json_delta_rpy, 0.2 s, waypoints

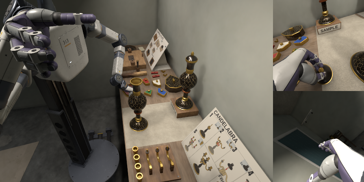R 492 -452 802, 100 -1 2, -1 -100 0, 96, tips 15 -12 123, 21 106 124, 4 106 125, -13 107 122, -28 104 102. L 361 214 45, 21 -28 -94, -80 -60 0, 11, tips 15 -30 125, 24 -57 125, 6 -55 125, -10 -40 66, -21 -39 59. Base. Camera 665 -672 884, -25 75 -62, 96 28 -5

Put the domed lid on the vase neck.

{"right": {"position": {"x": 0.3, "y": 0.0, "z": 0.0}}, "left": {"position": {"x": 0.1, "y": -1.0, "z": 4.0}, "rotation": {"roll": -0.1, "pitch": 0.1, "yaw": 0.0}, "grip": 0.00, "thumb": {"thumb_x": 0.7, "thumb_y": -15.5, "thumb_z": -4.7}, "index": {"index_x": -1.9, "index_y": 6.4, "index_z": -1.5}, "middle": {"middle_x": -1.0, "middle_y": 6.2, "middle_z": -3.1}, "ring": {"ring_x": 0.0, "ring_y": 0.0, "ring_z": -2.6}, "little": {"little_x": 1.1, "little_y": 0.3, "little_z": -2.6}}, "base": {"forward": 0.0, "left": 0.1, "turn_left": 0.0}}
